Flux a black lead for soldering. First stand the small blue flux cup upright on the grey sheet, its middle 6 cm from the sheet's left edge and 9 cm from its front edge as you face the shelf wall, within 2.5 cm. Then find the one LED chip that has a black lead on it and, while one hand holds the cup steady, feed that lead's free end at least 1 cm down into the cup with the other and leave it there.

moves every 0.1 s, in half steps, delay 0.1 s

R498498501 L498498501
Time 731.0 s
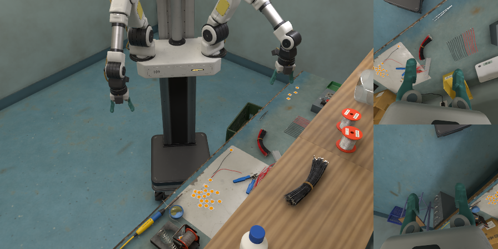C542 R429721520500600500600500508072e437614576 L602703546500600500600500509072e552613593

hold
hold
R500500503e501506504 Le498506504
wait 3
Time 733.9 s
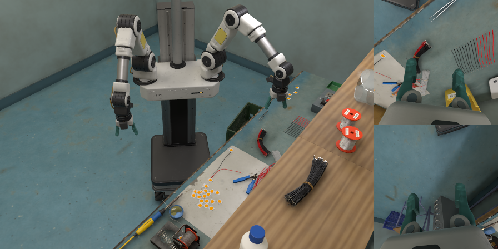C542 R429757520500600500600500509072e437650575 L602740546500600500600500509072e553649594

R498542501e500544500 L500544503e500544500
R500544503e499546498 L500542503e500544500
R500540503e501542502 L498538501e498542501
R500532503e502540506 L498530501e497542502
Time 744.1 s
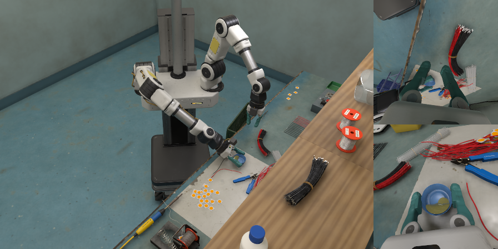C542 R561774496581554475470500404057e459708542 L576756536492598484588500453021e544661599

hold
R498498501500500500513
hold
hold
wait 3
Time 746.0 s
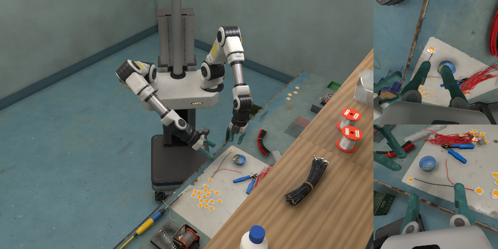C542 R526763498578560483486490402070e434689549 L552761510492599485588500453021e545667583

R392498497493482513500 L433526426
R392498497493480513460 L447538438
R405496498494482512468 L465540454
R423496499495486509500 L482534471
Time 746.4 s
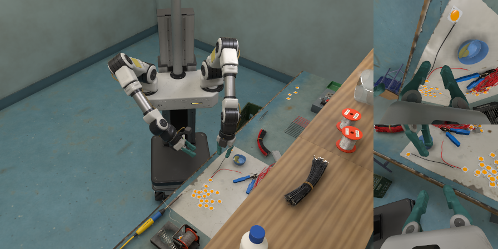C542 R504762497574566488499484401030e426684555 L538767495492599485588500453021e543675570

R452498499498492507500 L493522485
R476500501 L497512492
hold
hold
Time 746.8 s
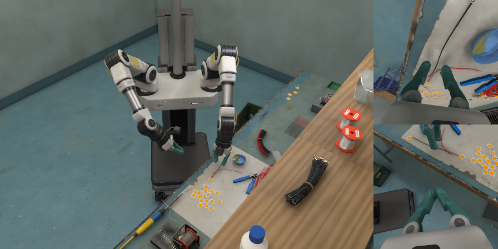C542 R493762497571570492506482402000e423683558 L535773491492598485588500453021e542679565

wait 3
R501498502
R504498502
L502498503
hold
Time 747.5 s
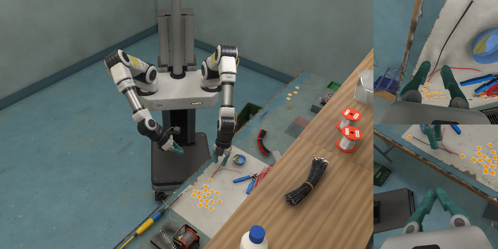C542 R493762497571570492507482402000e423683558 L535773491492598484588500453021e542679565

hold
hold
L500502503500500500492
L501504504
L502508503
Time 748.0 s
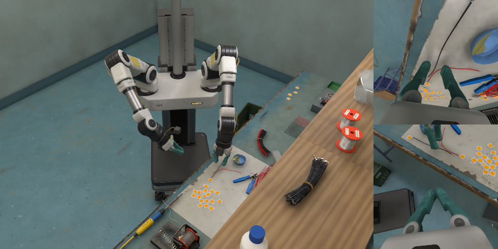C542 R494762497571570492506482402000e423683558 L536773491492598484588500453021e542679565

L502508503
L502508503
L501508504
L500508503
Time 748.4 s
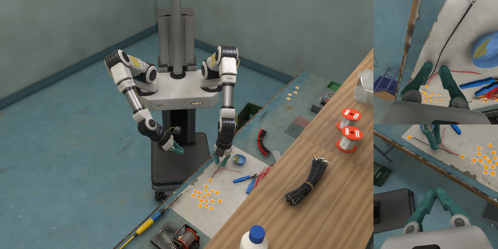C542 R494762497571570492506482402000e423683558 L536775491491598484588500453013e542680565

L498508501
L500508500
L501508502
L500498503
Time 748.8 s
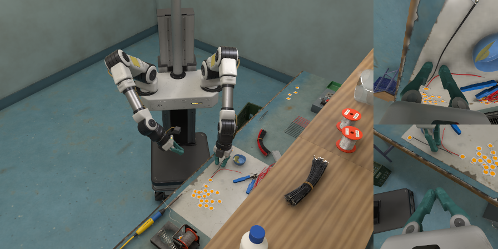C542 R494762497571570492506482402000e423683558 L536776491492598484588500453013e542680564

hold
hold
hold
hold
hold
